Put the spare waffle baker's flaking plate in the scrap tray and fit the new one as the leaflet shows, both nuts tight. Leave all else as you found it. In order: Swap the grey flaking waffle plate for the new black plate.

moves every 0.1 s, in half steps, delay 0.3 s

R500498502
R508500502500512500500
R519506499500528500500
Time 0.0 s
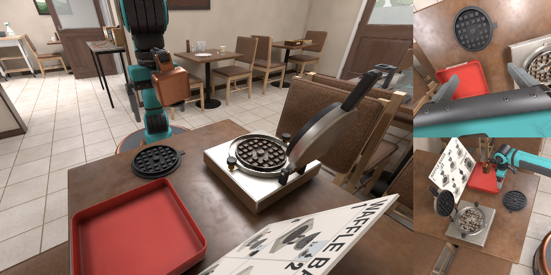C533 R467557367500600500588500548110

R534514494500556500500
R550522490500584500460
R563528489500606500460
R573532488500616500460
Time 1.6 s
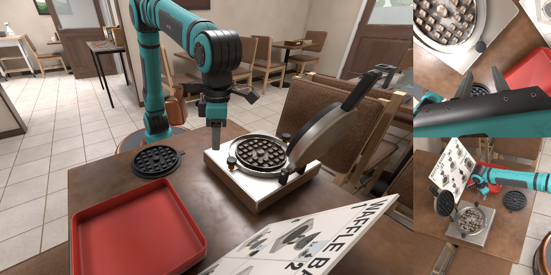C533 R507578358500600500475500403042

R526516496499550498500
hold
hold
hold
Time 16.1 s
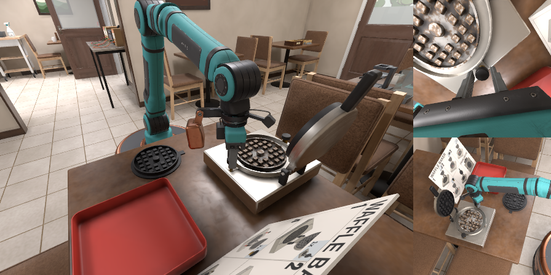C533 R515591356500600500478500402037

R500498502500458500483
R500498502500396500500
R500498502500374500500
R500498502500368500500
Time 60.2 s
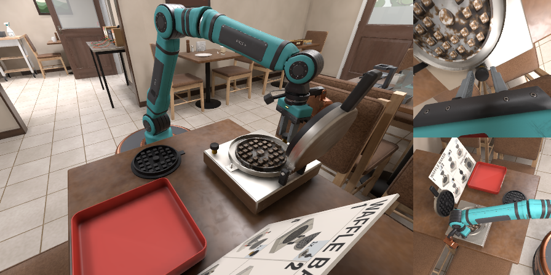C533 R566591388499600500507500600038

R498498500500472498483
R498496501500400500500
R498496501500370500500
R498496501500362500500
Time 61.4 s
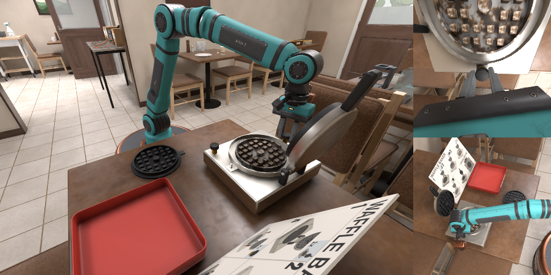C533 R566591388500600500410500543029

R496496501500370500500
R496496501500438500500
R498496501500528500510
R498496501500600500509
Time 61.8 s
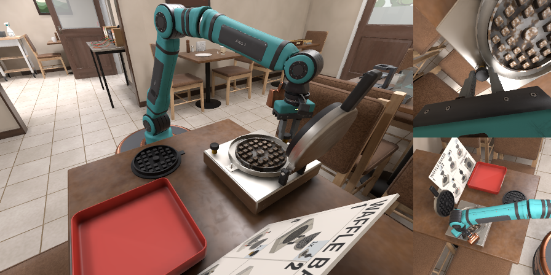C533 R566591388500600500407500462029

R498496501500630500500
R498498501500638500500
R498498500500638498500
R498496500500638498500
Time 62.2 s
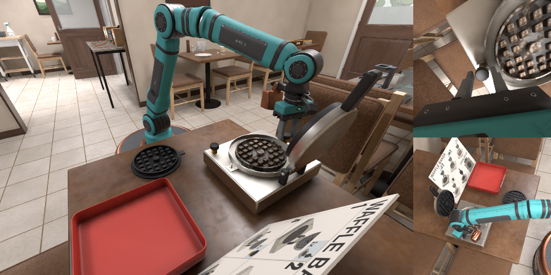C533 R566591388500600500401500486038

R496496499500638498500
R498496501500638500500
R498498501500638500500
R498498501500636500500
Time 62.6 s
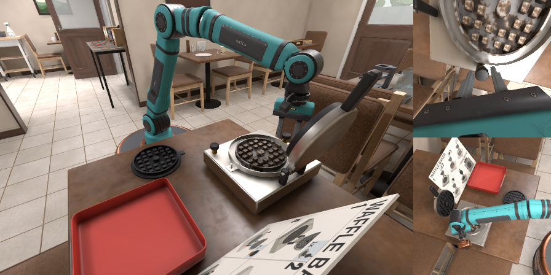C533 R566591388500600500424500564038

R498496501498636500500
R498496501498638500500
R498496501498636500500
R498498501500600500500
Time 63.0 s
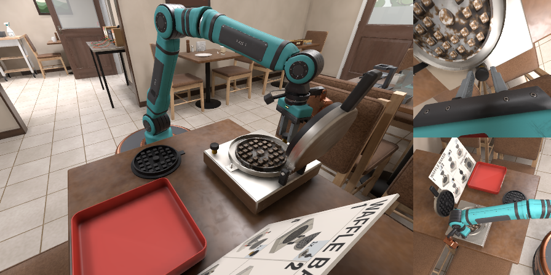C533 R566591388500600501507500600038

R498498500500554500500
hold
hold
R498496501
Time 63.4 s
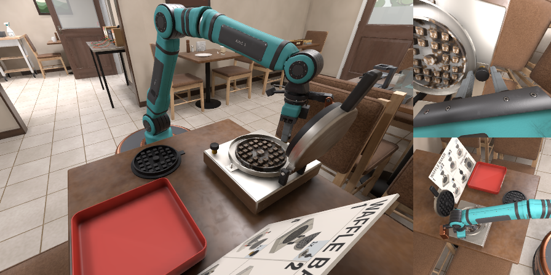C533 R566591388500600500563500577038

hold
hold
R498496501500454500483
R498496501500408498500
R498496501500374498500
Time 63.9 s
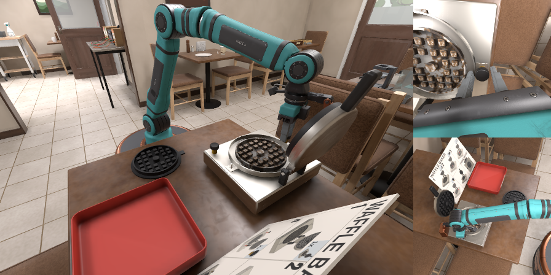C533 R566591388500600500566500575038

R498496501500364498500
R498496501500362500500
R498496501500362500500
R498496501500362500490
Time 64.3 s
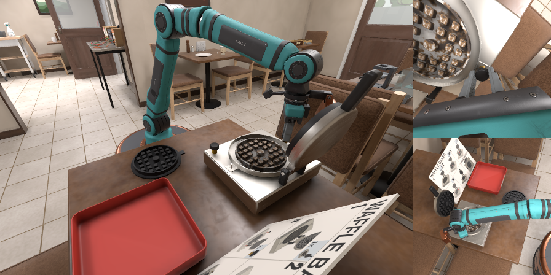C533 R566591388500600500509500600029

R498496501500362500500
R498496501500362500500
R498496501500362500500
R498496501502362500500
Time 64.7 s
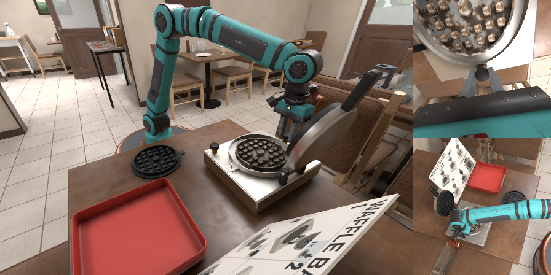C533 R566591388500600500432500573028

R498496501502362500500
R498496501500362500500
R497496503500378500500
R497496503500456500500
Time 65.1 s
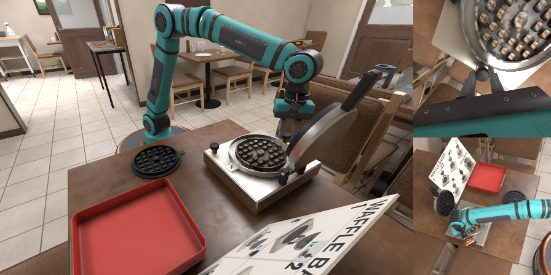C533 R566591387500600500400500498028

R495496503500544500510
R495496503500608500509
R496496501502634500500
R498498500502638500500
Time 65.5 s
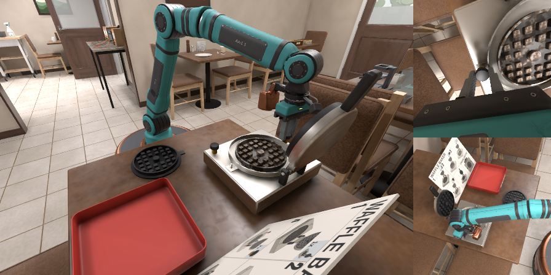C533 R566591388500600500407500462030

R498500500500638500500
R498498501500638500500
R498496501498638500500
R498496500499638498500
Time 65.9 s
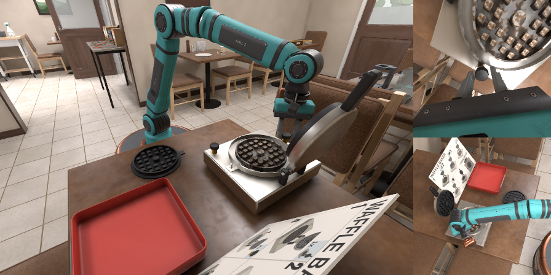C533 R566591388499600500409499541037

R498496500499638498500
R498496501500638498500
R498496501500638500500
R498498501500638500500
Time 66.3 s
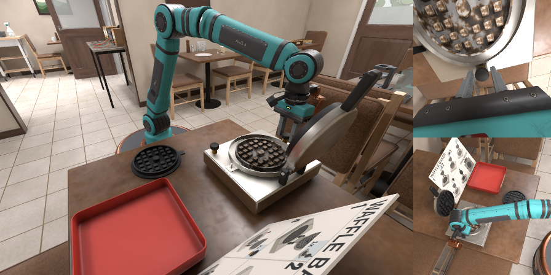C533 R566591388500600500470500595037

R498498501500622500500
R498496501500544500500
R498496501500456500483
R498496500498392500500
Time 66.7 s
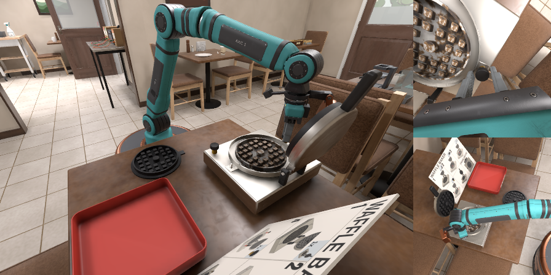C533 R566591388500600500549500587037

R498498500498368500500
R498498500500362500500
R498498501500362500500
R498498501500362500500
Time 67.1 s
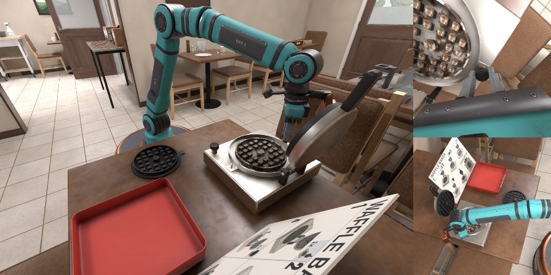C533 R566591388500600500509500600029

R498498501500362500500
R498498501500362500500
R498498501500362500500
R498498501500362500500
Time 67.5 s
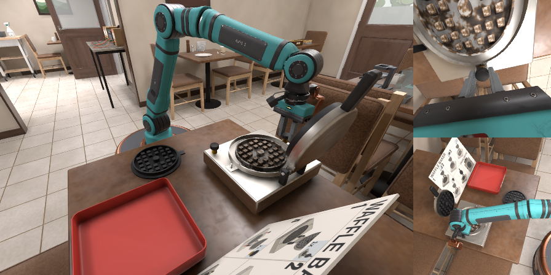C533 R566591387500600500432500573029

R497498503500362500500
R497498503500362500500
R497498503502378500500
R497498503502454500500
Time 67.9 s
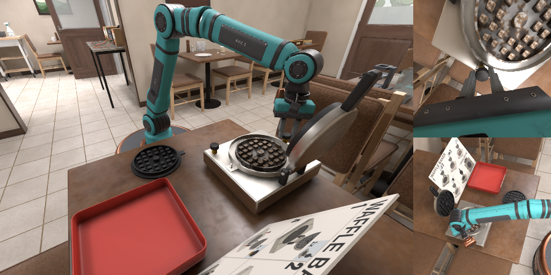C533 R566591387500600500400500499029

R495498503502540500510
R495498503500604500509
R495498503500628500500
R498496501500634500500
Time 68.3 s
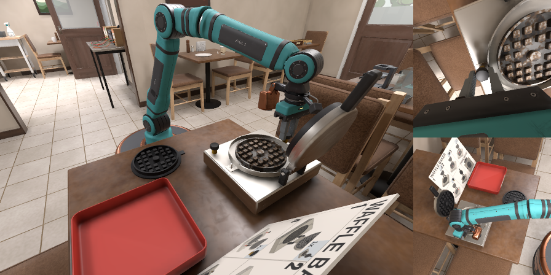C533 R566591387500600500408500462032

R498496500500634500500
R498496500500632498500
R498496500500632498500
R498496501500632498500
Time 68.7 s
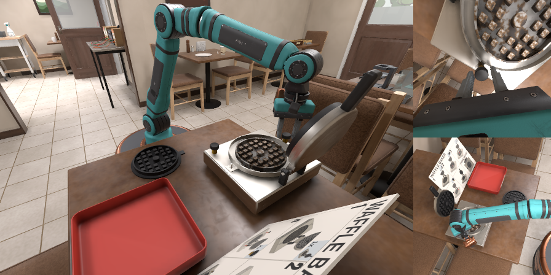C533 R566591388499600500408500538038

R498498501500634500500
R498498501500632500500
R498498501500632500500
R498496501498632500500
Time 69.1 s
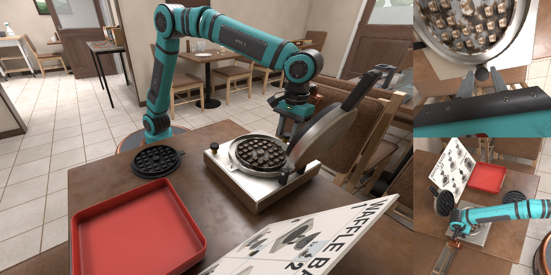C533 R566591388500600500473500596038

R498496501498618500500
R498496500498544500500
R498496500500458500483
R498496500500396500500
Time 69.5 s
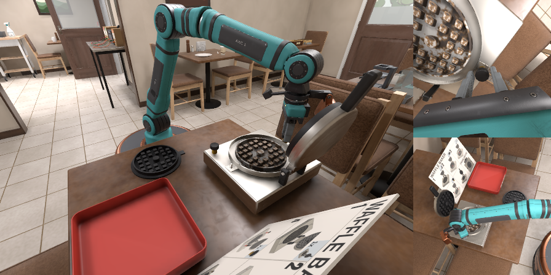C533 R566591388500600500540500592038

R498494501500372500500
R498494501500366498500
R498494501500366498500
R498494501500368500500
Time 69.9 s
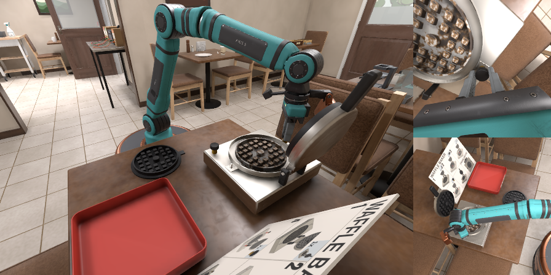C533 R566591388500600500501500600029

R498492501500368500500
R498492501500368500500
R498492501500366500500
R498492501500366500500
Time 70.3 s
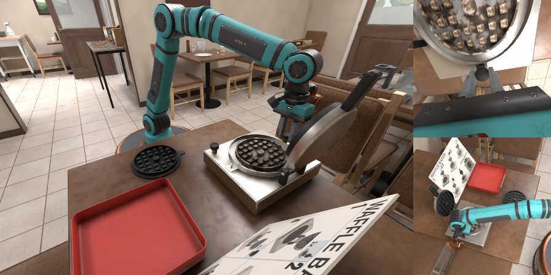C533 R566590388500600500428500570029

R498490501500366500500
R498490501500368500500
R498490501500376500500
R498496501500412502500
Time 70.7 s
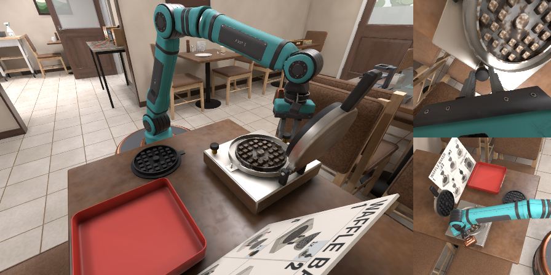C533 R566590388500600500400500496029

R498498501
hold
hold
hold
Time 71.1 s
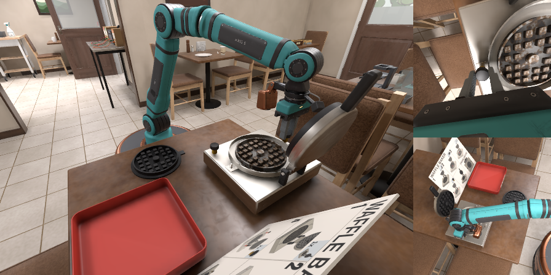C533 R566590388500600500419500442029

R498484501
R498470501
R498460501500512500500
R496462501500528500500
R492470506500546500500
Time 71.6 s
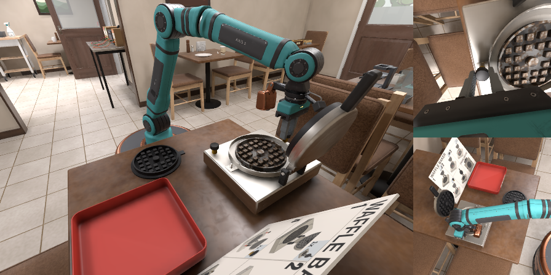C533 R566588388500600500419500441029

R488474514500560498500
R475482533500580498500
R461490550500602498500
R451494564500618500500
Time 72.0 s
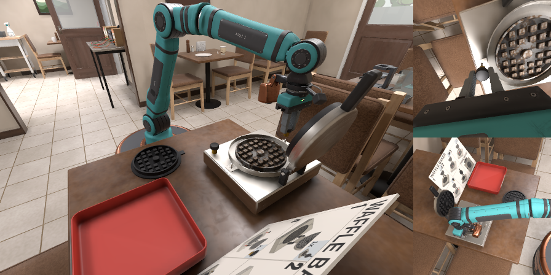C533 R565583388499600500410499457029

R448496567500626500500
R448498567500628500500
R451504562500628498500
R463518548500620498500
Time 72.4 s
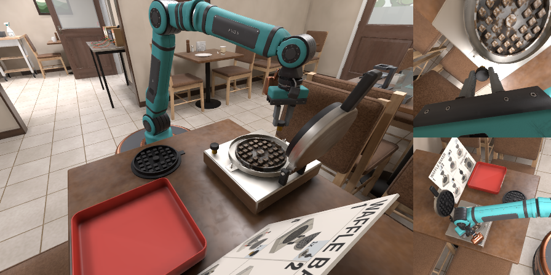C533 R559581397500600500402500518029

R478534530500610498500
R490544514502590500500
R495544505502570500500
R496538501500544500500
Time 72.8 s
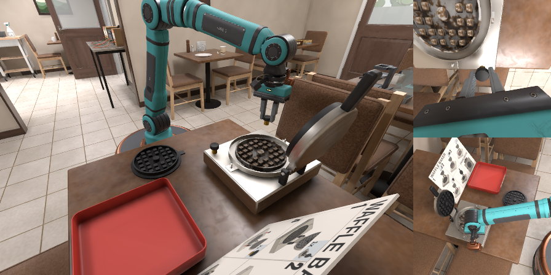C533 R552585407500600500447500585029

R496530501498522500514
R498518501
hold
hold
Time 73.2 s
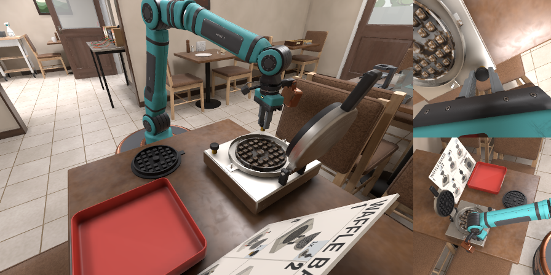C533 R551592407500600500476500597029

hold
hold
R498484500
R498470500
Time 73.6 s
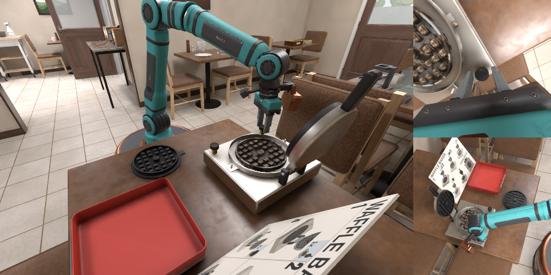C533 R551593408500600500478500597043

R498458500499502496500
R499456498498506491500
R500466492496514483500
R501482488494520476472
R500494484491526469500
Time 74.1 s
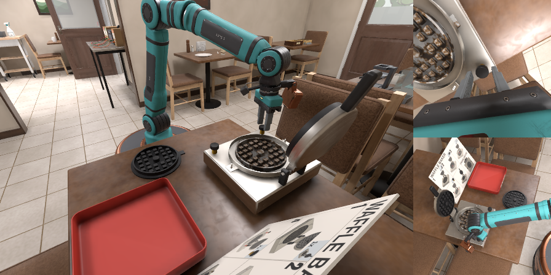C533 R551589407501600499478501598043

R501496482490528466500
R501496482488530464500
R501496482488530464500
R501494482488528464500
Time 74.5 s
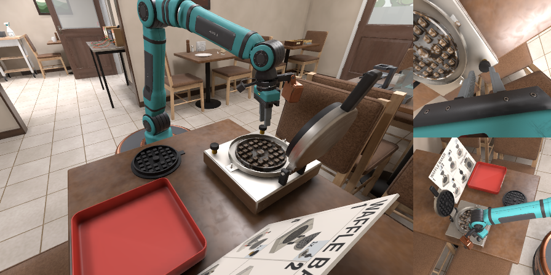C533 R552586405515599495491507599015

R499494479488528466500
R499494479488528466500
R499494481488530464500
R499492481488530464500
